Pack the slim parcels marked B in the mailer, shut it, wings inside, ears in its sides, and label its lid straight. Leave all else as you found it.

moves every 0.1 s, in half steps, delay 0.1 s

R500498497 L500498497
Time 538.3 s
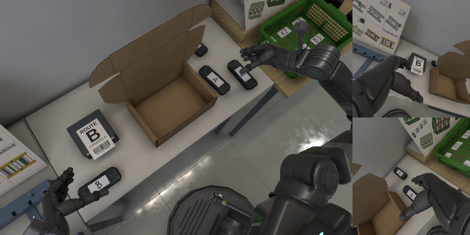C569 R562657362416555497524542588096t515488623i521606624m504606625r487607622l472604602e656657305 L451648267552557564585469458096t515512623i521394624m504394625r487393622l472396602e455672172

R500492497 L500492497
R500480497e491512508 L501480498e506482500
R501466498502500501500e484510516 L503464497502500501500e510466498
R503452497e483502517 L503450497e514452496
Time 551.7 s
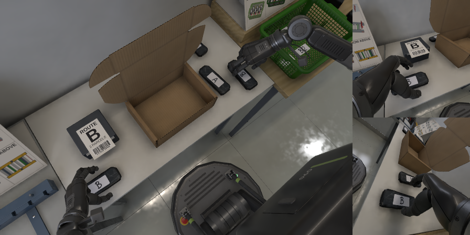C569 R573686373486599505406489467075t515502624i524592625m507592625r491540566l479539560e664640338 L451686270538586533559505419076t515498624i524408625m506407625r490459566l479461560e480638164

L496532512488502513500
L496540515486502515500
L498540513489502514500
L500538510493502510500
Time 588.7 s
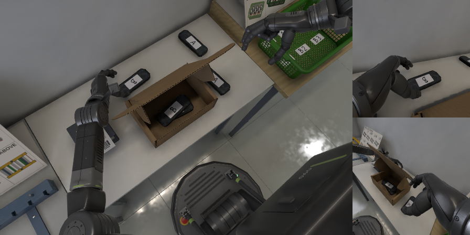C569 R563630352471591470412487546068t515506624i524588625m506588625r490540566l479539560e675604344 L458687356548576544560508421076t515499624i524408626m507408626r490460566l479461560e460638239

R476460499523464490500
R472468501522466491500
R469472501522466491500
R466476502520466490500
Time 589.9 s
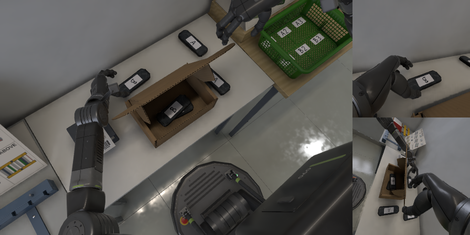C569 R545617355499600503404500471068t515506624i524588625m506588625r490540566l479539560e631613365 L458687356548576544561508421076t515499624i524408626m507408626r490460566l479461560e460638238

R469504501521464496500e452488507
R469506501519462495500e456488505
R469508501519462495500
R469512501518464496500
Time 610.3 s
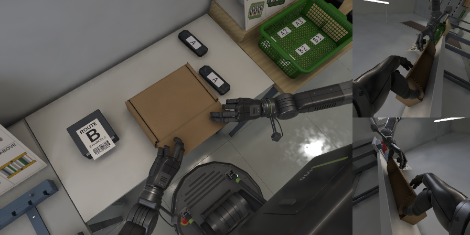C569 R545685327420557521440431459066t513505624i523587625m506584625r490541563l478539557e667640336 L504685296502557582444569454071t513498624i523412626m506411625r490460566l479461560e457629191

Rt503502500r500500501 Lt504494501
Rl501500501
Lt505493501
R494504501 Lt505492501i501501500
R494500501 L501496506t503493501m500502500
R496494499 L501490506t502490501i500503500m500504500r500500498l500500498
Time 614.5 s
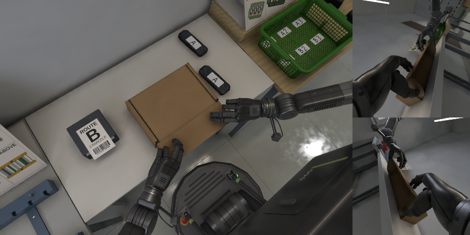C569 R545685327421557521440431459068t513503624i523587625m506585625r491541564l479539558e667641335 L503685295502557582444569454063t512494624i523415625m506418626r490459564l479461558e458629190

hold
R496504502 L498504503
R501504506 L494504501
R504504508 L492504501
R504502508 L491502498
R507500508 L490500497
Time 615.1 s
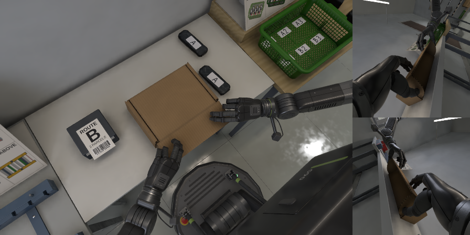C569 R546685327421557521440431459068t514504624i524589625m506585625r491541564l479539558e667640336 L503685295503557582444569454062t513492625i523413625m506417626r490459564l479461558e457628190

R507498508 L491498496
hold
Rt500499500i500498500m500504500r500500502l500500501
Lt500505500i500499500m500494500r500500502l500500501
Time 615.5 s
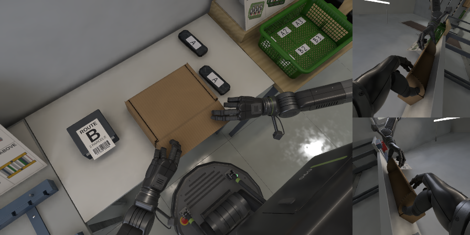C569 R547685328421557521440431460066t515506624i524590625m506585625r491541564l479539558e668639336 L501685294503557582444569454060t515490625i524412625m506418626r490459564l479461558e457627189

Rl500500501
Ri500497500
hold
Ri500496500 L499502502
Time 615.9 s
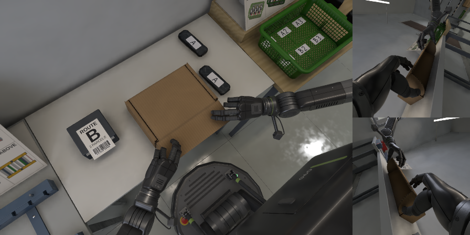C569 R547685328421557521440431459069t515505624i524590625m506588625r491541566l479539559e668639336 L501685294503557582444569454068t515494625i524411625m506412626r490459566l478461559e457627189

R499508504 L496508505
R495518506 L497516508
R494526508 L496524509i500502500
R494526508i500494501 L496526509i500503500
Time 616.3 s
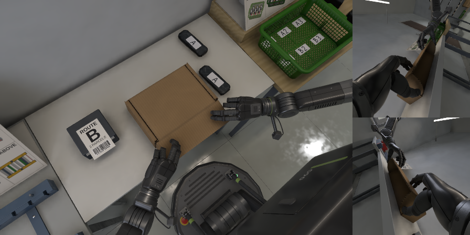C569 R547687328420557521440431459070t515505624i524591625m506589625r491541566l479539560e667639336 L501687295503557582444569454069t515495625i524410625m506412626r490459566l478461559e457628190

R497520508i500494501
R498510506 L495508504i501504500
R507488508i500493501m501497501 L491488498m500503500
R513464510m501496501 L488464493i501504501m500504500
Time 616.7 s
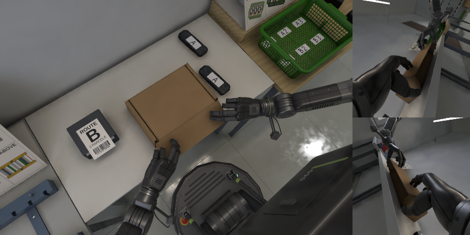C569 R546689329420556521441430459071t515505624i524590625m506591625r491541566l479539560e666641336 L500689295503556582444569455071t515495625i524410625m506409625r490459566l478461559e458630191

R513430510 L489430492m500503500
R505410506498502499500t500501501i500497500 L496408495i499505500m500503500
R491414508492506494500t500501500i500502499 L510420503508494496500t500497500m500505500
R478432513486510489500i500504499m500501499 L523444510516486492500i499504500m500505500
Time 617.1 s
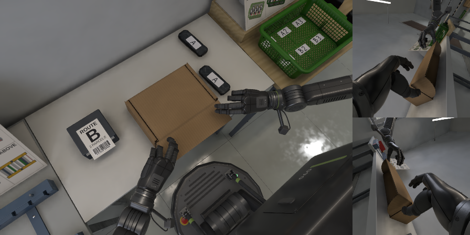C569 R548675331421558521439431461065t515505624i524583626m507587626r491541566l479539560e671633337 L499675294502557582444569454065t515495625i524416626m506414625r490459566l478461559e457622185

R470460513481512485500 L530476513518482489500t500497500i500505500m500505500
R468476513480512487500m500501500e492594428 L528490513517480491500t500497500i500505500m500505500
R469486514478512486500e473622407 L528498513517480491500t500497500i500505500m500505500
R467488520476516482500e446628406 L532500514518478489500t500497500i500505500m500505500e515560526
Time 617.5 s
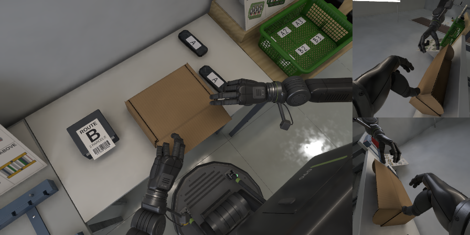C569 R543668333429567519430433474067t515506624i524587625m507588625r491541566l479539560e671641330 L504670296495547588454577456055t515491625i524422625m506421625r490459566l478461559e459626185

R462492527473520479500e420614430 L537500518519476485500t500496500i500505500m500505500
R454494531471522478500 L540500520515474481500t500496500i500505500m500505500
R451498531470522477500 L539500522510472477500t500496500i500505500m500505500
R453500529470520477500 L535498519501474473500t500495500i500505500m500505500
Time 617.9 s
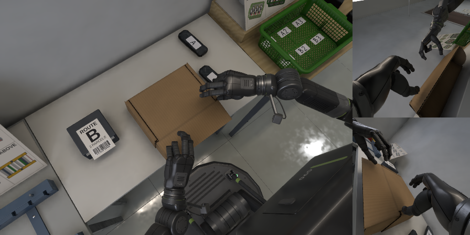C569 R536667337441579514420441496067t515506624i524588625m507588625r491541566l479539560e658663316 L511669299485538591471586459044t515486625i523428625m506427625r490459566l478461559e463639190

R452502527470520477500 L531498519495478471500t500495500i500505500m500505500
R452502527470520477500 L528496516489480469500t500494500i500505500m500505500
R451502528470520477500 L526496515486482469500t500494500i500505500m500505500
R451504528470520480500 L525494514484484468500t500494500i500505500m500505500
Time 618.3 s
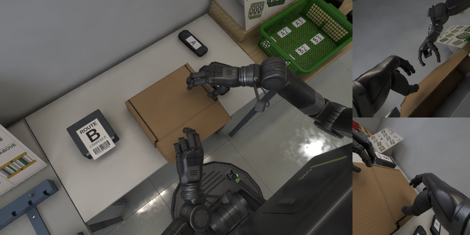C569 R527668342455589503412456519067t515506624i524588625m507588625r491541566l479539560e638671318 L517669303480546587495588453031t515480625i523435626m506434625r490459566l478461559e470651194

R451504528470520480500 L524494515485484471500t500494500i500505500m500505500
R451504528471520478500 L524494515485484471500t500494500i500506500m500505500
R453504529470520477500 L524496515485484471500t500493500i500506500m500505500
R454504528471520478500 L522500511486484472500t500493500i500506500m500505500
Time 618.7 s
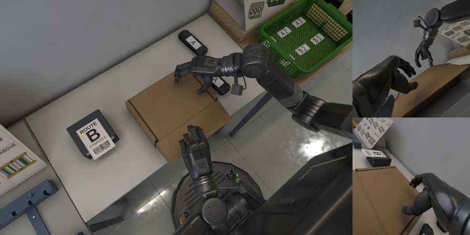C569 R518669347468594489411475538067t515506624i524588625m507588625r491541566l479539560e620672324 L522669305481558579519581444017t515473625i524442626m506440625r490459566l478461559e477660198

R452504527470520480500 L523502510487486475500t500493500i500506500m500505500
R452504527471520478500e431466535 L521508506490490480500t500494500i500505500m500505500
R454506528471520478500e440458542 L518514503494494488500t500493500m500505500
R455508529471520478500e447450550 L514522498498496493500t500493499i500502499e514510505
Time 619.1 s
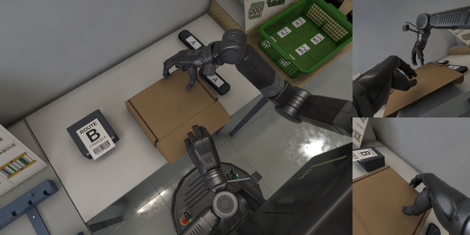C569 R509670352480594472415498553067t515506624i524588625m507588625r491541566l479539560e604667329 L526671307485567573536572441002t515464625i524448626m506446626r490459566l478461559e484666202

R455512526470520480500e453448549 L514526495t500493499
R460514520470520480500e457450543 L514526495t501489496i499505498m500505497r500500499
R469518511472518481500e463456532 L514524495t502476489i497512495m499511493r500500497l501500498
R482526501478514483500e480472520 L510516497t503473486i496515493m499514492
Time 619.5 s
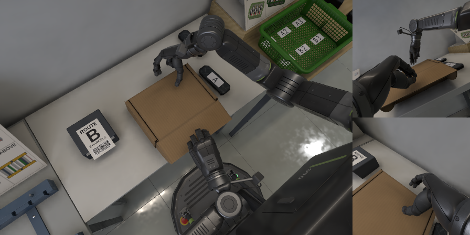C569 R500673355489589455424522562067t515506624i524588625m507588625r491541566l479539560e594657338 L529676306486568572538571441000t516457624i524450625m506450625r490459566l478461559e487668202

R492530497486510489500e491488508 Lt502482492i496510496m500508496r500500497l501499497
R500522497494506495500 Lt501493497i497505498m501503499r500500497
R501510498 L501498498t500502500i500501500m500498501r500500497l501500498
Lr500500497l500500498
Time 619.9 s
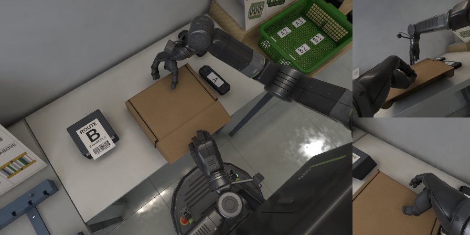C569 R499678355492585448430533564067t515506624i524588625m507588625r491541566l479539560e591653341 L529677306486568572538571441000t515456623i523449626m506451624r490459562l479460556e488669202

Lt500501499i500501499l500500498
Lr500499498l500499499
R500498500 Lr500499500
Lt500499500i500501500
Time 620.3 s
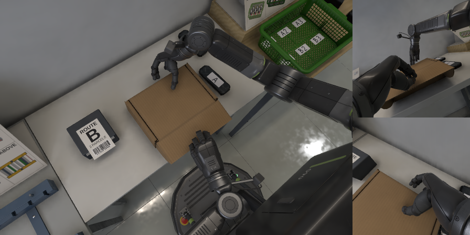C569 R499678355492585448430532564067t515506624i524588625m507588625r491541566l479539560e591654341 L529677305486568572538571441000t515458622i524450625m505450624r490459559l479459554e488669202

R501496498 Ll500500501
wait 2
L501498498i499502499
hold
Lt500498500
R501500498498500499500t500502500i500499500m500499500 L499502502m501501500r500500501
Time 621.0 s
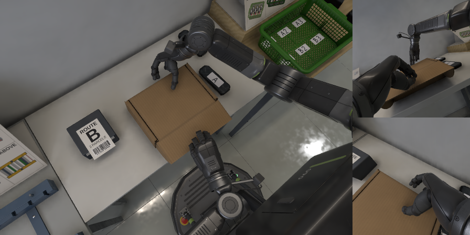C569 R499678355492585448430532564067t515506624i524588625m507588625r491541566l479539560e591654341 L529677305486568572538571441000t515458623i524450625m505450625r490459560l478459555e488668202

R502504497497498498500t500509500i500495500m500496499r500500499l500500499 L498510503
R504508495495496496500t500503500i500497500m500498500r499500500l500500501 L496520505
R504510495495496496500t500504500i500498500m500498500l500500501 L499526504502500501500
R502508497495498496500t500499500m500498500 L498532506504500501500
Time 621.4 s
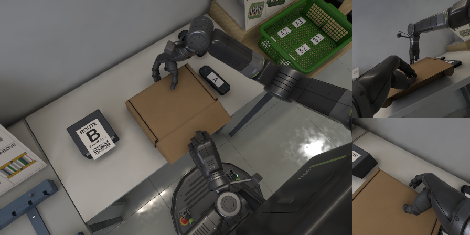C569 R499679354494584446430535562059t515511624i524584625m507586625r490541566l479539560e591654341 L529680306486568572538571441000t515457623i524449625m506450625r490459561l478459555e488668202

L494540508507500500500
Rl500500499 L490544513509500502500t502484493i497510496m499508495
Rt499499500 L485546519509500502500t504469484i495517492m498515491r500500499
L482544527509500502500t506463477i493521489m498519488r500499498l501500498
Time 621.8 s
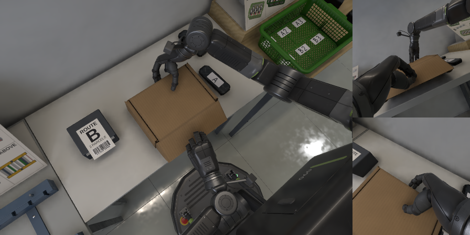C569 R500680353496583445430537561059t516510624i524584625m507584625r490541566l478539560e590653340 L528686308485563576537575445000t515455622i524450625m506450624r490459561l478459555e488669202

L477540530507500500500m498518489r500499497l500499498
Rt500503500i500499500m500499500 L476534532507500500500i494521489l500499498
R501502498498498499500t500508500i500495500m500496500r500500499l501500499 L475526533507500500500t506468479i493519490r500499498l500499498
R502502497497496498500r500500497l501500498 L476520532506500502500t505471481i494517491m498515491r500499498l500499498
